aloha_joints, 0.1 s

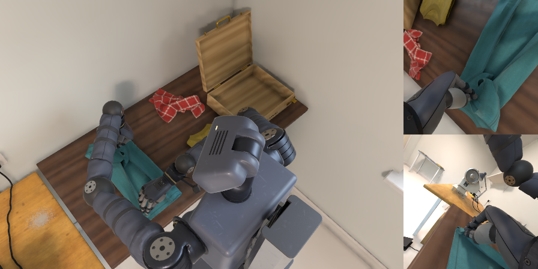R joints 45 35 -88 118 50 -17 -3, 326 103 38, 5 54 -84, 9 83 55, 0, tips 16 42 125, 23 52 126, 7 51 126, -12 47 122, -28 49 109. L joints 72 2 -72 56 65 -88 -67, 614 10 67, 33 48 -81, 34 75 57, 0, tips 12 -51 122, 21 -46 124, 2 -54 128, -13 -47 122, -28 -49 109. Torso joints 634. Base. Camera -130 365 1266, 36 -44 -82, -73 -68 4
[1.256, 0.029, -1.263, 0.971, 1.140, -1.534, -1.175, 0.00, 0.012, -0.051, 0.122, 0.021, -0.046, 0.124, 0.002, -0.054, 0.128, -0.013, -0.047, 0.122, -0.028, -0.049, 0.109, 0.792, 0.605, -1.527, 2.052, 0.871, -0.290, -0.053, 0.00, 0.016, 0.042, 0.125, 0.023, 0.052, 0.126, 0.007, 0.051, 0.126, -0.012, 0.047, 0.122, -0.028, 0.049, 0.109, 0.634, 0.000, 0.000, 0.000]

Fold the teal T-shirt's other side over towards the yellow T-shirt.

[1.254, -0.004, -1.282, 0.932, 1.128, -1.533, -1.200, 0.00, 0.020, -0.082, 0.103, 0.019, -0.028, 0.115, 0.005, -0.038, 0.119, -0.013, -0.048, 0.122, -0.027, -0.049, 0.109, 0.794, 0.621, -1.549, 2.045, 0.882, -0.235, -0.075, 0.00, 0.021, 0.081, 0.102, 0.018, 0.028, 0.115, 0.005, 0.038, 0.119, -0.012, 0.048, 0.122, -0.027, 0.049, 0.109, 0.634, 0.000, 0.000, 0.000]
